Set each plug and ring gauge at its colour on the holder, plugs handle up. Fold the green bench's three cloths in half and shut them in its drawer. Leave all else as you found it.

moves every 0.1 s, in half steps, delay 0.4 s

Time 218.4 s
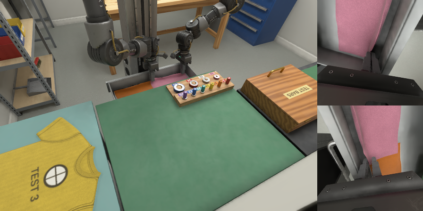C550 R495670441507599486541484410017e453588387 L543674463507599485459516590013e599579497

hold
hold
hold
R499490503502500504500 L498490501504500503500
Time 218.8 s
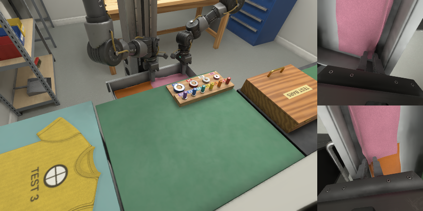C550 R495670440507599486541484410017e453588387 L543674462507599485459516590016e599579497

R497478504505500504500 L498478501506500503500
R498468501506500503500 L503466501506500503500
R500462496505500502500 L504458498506500503500
R500456491505500502500 L503452494505500502500
R500456488505500502500 L507450492505500502500
R502458483 L508450486505500502500
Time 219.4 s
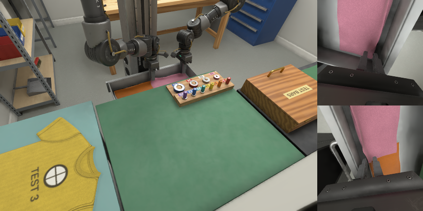C550 R495666441504599489541488410017e449589388 L543669463505599489459512590016e601577499

R501462481501500502500 L510454485
R501462481501500502500 L511454483
R501466481 L511458483
R502472483 L508466485501500502500
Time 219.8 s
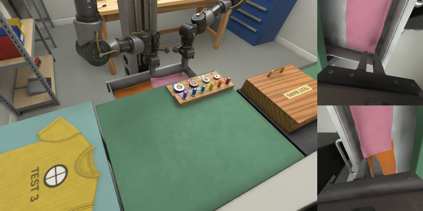C550 R495658439503600492541492409017e441589389 L544660461503600492459509591016e603575502

R502480487500500500500 L508476489503500501500
R502488495 L507486496
hold
hold
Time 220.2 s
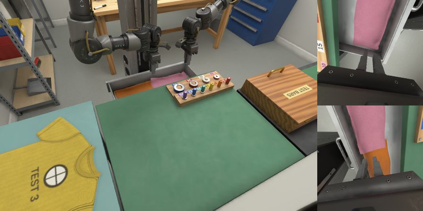C550 R495650434502600493541493409017e432588393 L546650457502600493459507591016e598574514

hold
hold
hold
L496500502
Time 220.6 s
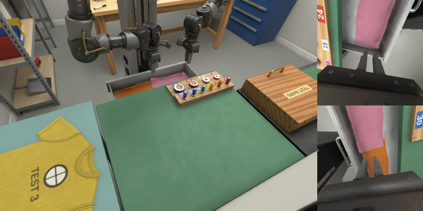C550 R495648434502600493542493409017e431588394 L547648457503600494459506591016e592575519

hold
L500500500
hold
hold
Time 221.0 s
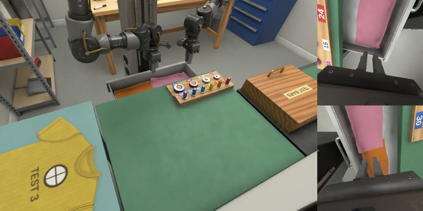C550 R496648434502600493541493409017e431588394 L547648457503600494459506591016e592575519

hold
B496500500
B484500500
R498500501 B468500500
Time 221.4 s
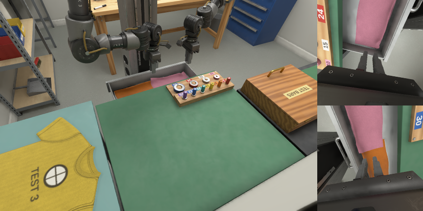C550 R496648433502600493541493409017e431588394 L547648457503600494459506591016e593575518

B455500501
B449500501
B449500501
B458500500
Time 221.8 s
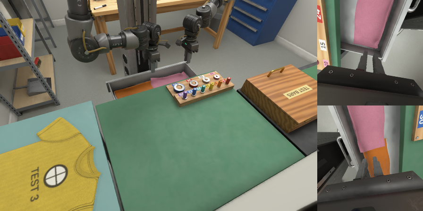C550 R494649436502600494541494409017e430588396 L545649459502600495459506591016e591575520

B473500500
hold
hold
hold
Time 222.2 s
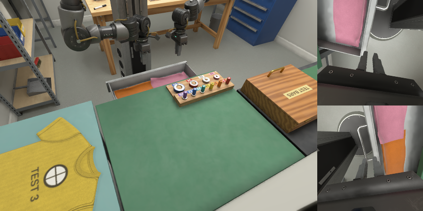C550 R480648457503600493541492409017e416588416 L531648480503600494459507591016e578575540

hold
hold
hold
hold
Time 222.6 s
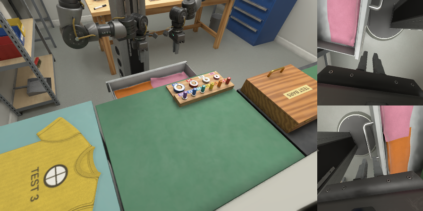C550 R479649458502600493542493409017e415588418 L531648481503600494459506591016e577575543

hold
hold
hold
R498516501500500500503
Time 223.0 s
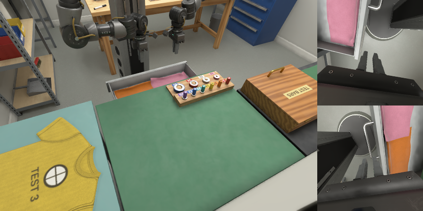C550 R479648458502600493541493409017e415588419 L530648482503600494459506591016e576575543

R497532499500500500507
R498548496
R498556496502500499503
R498562496
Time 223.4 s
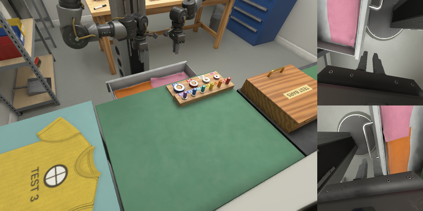C550 R479649458502600494541493409017e415588419 L531648481503600494459506591016e576575543

R496562497
R496558497
R499550498 L500500500
R500540500
